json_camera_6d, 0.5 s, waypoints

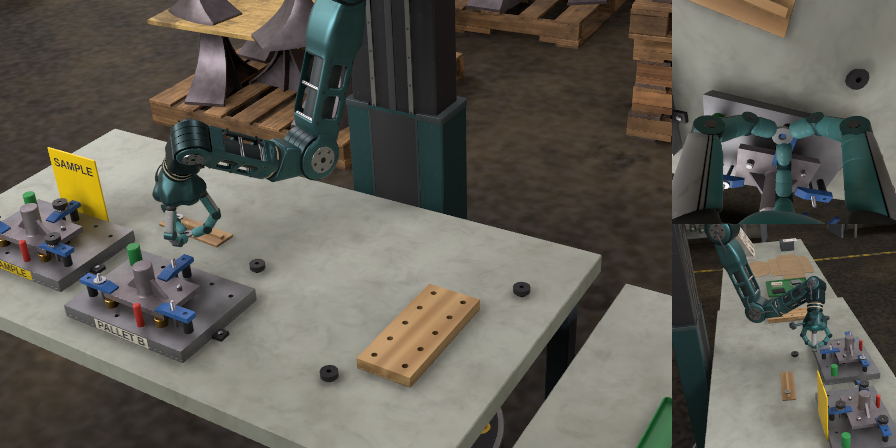R -283 27 1909, 7 85 53, 65 36 -67, 18, tips 0 -18 136, 14 8 136, -15 9 135. Base. Camera 1080, -8 -85 -52
{"arm": {"position": [-0.283, 0.027, 1.909], "rotation": [0.754, -0.394, 0.525, 0.653, 0.360, -0.667], "gripper": 0.018, "thumb": [0.000, -0.018, 0.136], "index": [0.014, 0.008, 0.136], "middle": [-0.015, 0.009, 0.135]}, "base": [0.000, 0.000, 0.000]}

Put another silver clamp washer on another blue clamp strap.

{"arm": {"position": [-0.290, 0.098, 1.728], "rotation": [0.423, -0.501, 0.755, 0.903, 0.165, -0.397], "gripper": 0.003, "thumb": [0.000, -0.015, 0.134], "index": [0.011, 0.005, 0.134], "middle": [-0.012, 0.005, 0.133]}, "base": [0.000, 0.000, 0.000]}
